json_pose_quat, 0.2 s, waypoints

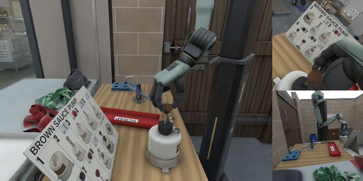R -25 473 242, -1 0 -100, 58 82 -1, 33, tips 20 30 148, 31 81 150, 8 82 150, -14 52 67. Base. Camera -317 974 531, 62 -69 -38, -74 -67 1
{"arm": {"position": [-0.025, 0.473, 0.242], "rotation": [0.004, -0.302, -0.953, 0.004], "gripper": 0.033, "thumb": [0.020, 0.030, 0.148], "index": [0.031, 0.081, 0.150], "middle": [0.008, 0.082, 0.150], "ring": [-0.014, 0.052, 0.067]}, "base": [0.000, 0.000, 0.000]}

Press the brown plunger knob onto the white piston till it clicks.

{"arm": {"position": [-0.025, 0.473, 0.237], "gripper": 0.018, "thumb": [0.023, 0.064, 0.137], "index": [0.029, 0.064, 0.145], "middle": [0.008, 0.065, 0.143], "ring": [-0.013, 0.052, 0.067]}}
